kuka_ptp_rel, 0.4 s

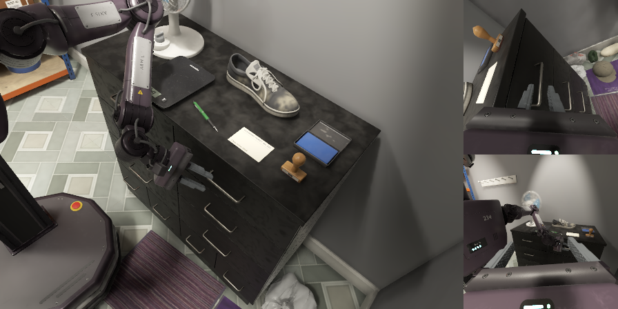R joints 64 53 -44 103 -57 63 -124, 420 -61 419, -38 92 -7, 92 38 6, 110. L joints 43 88 -83 130 9 -73 -132, 460 402 118, 69 51 -52, 0 -71 -70, 28. Torso joints 598. Camera 771 63 802, -36 52 -77, 74 66 10

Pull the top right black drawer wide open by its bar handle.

R: PTP_REL {A1 0.07, A2 -0.06, A3 -0.08, A4 -0.09, A5 -0.03, A6 0.00, A7 -0.05}
L: PTP_REL {A1 -0.04, A2 -1.59, A3 0.36, A4 -3.49, A5 -1.02, A6 1.63, A7 0.33}
L: GRIP(23.3)
